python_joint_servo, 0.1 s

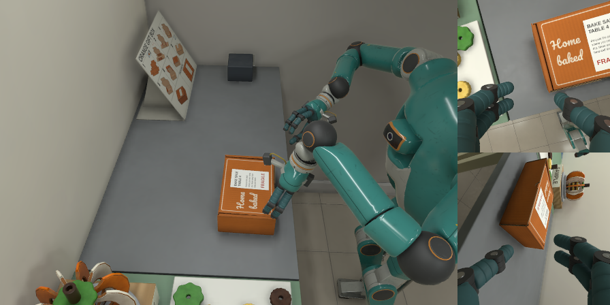R joints 38 70 -37 141 24 -38 48, 443 -99 122, 67 64 -37, 27 25 93, 50, tips 0 -34 146, 12 33 147, -12 34 147. L joints 82 70 -46 110 -99 94 -53, 516 237 176, 32 -3 -95, -33 -94 -9, 50, tips 0 34 145, 12 -33 147, -12 -33 147. Torso joints 460. Base. Camera 603 874 920, 3 -74 -67, -100 -5 0
right.servo_j([0.659, 1.222, -0.650, 2.463, 0.425, -0.664, 0.845])
right.gripper.move(0.050)
right.move_thumb(0.000, -0.034, 0.146)
right.move_index(0.012, 0.033, 0.147)
right.move_middle(-0.012, 0.034, 0.147)
left.servo_j([1.430, 1.225, -0.803, 1.927, -1.732, 1.635, -0.926])
left.gripper.move(0.050)
left.move_thumb(0.000, 0.034, 0.145)
left.move_index(0.012, -0.033, 0.147)
left.move_middle(-0.012, -0.033, 0.147)
torso.move(0.460)
base.move(0.000, 0.000, 0.000)

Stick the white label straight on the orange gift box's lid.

right.servo_j([0.653, 1.226, -0.647, 2.465, 0.423, -0.661, 0.846])
right.gripper.move(0.051)
right.move_index(0.012, 0.032, 0.147)
right.move_middle(-0.012, 0.033, 0.147)
left.move_thumb(0.000, 0.035, 0.145)
